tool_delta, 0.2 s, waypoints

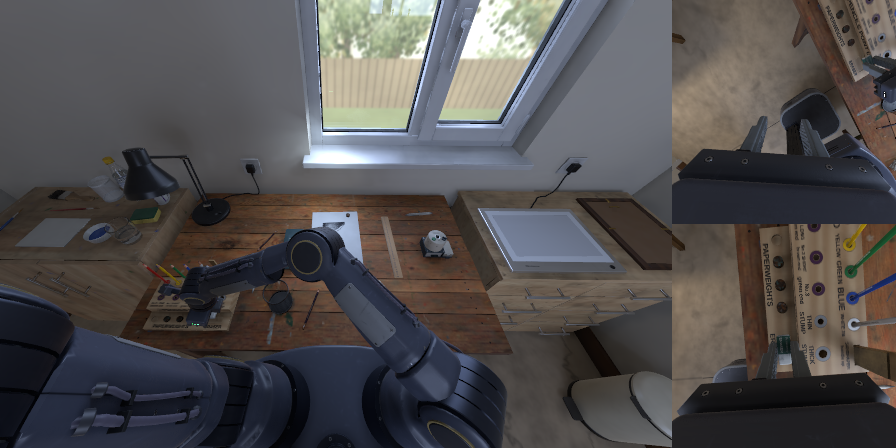R -396 704 231, -35 94 2, 1 -1 100, 18. L -468 498 -18, 0 100 0, 64 0 76, 47. Base. Head 0 50. Camera 781, 0 77 64, 100 0 0

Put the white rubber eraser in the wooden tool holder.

R490501523494503498482 L500500500 B500500500
